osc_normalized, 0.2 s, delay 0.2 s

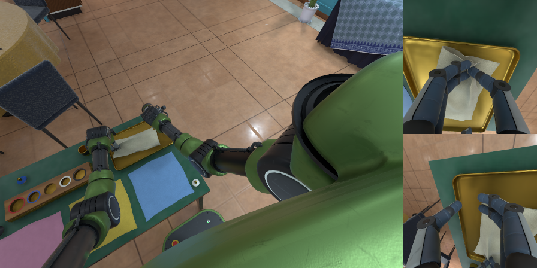R 731 -108 48, 29 -1 -96, -96 1 -29, 29, tips 0 -23 145, 12 22 146, -12 23 147. L 693 126 31, 0 0 -100, 100 -1 0, 0, tips 0 5 145, 12 -6 146, -12 -6 147. Base. Head -32 60. Camera 92 -35 902, 42 -27 -87, -53 -85 0

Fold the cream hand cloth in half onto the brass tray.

[0.000, 0.000, 0.000, 0.000, 0.000, 0.000, 0.54, 0.000, 0.000, 0.000, 0.000, 0.000, 0.000, 0.000, 0.000, 0.000, 0.000, 0.000, 0.000, 0.000, 0.000, 0.000, 1.00, 0.000, 0.000, 0.000, 0.000, 0.000, 0.000, 0.000, 0.000, 0.000, 0.000, 0.000, 0.000, 0.000, 0.000]
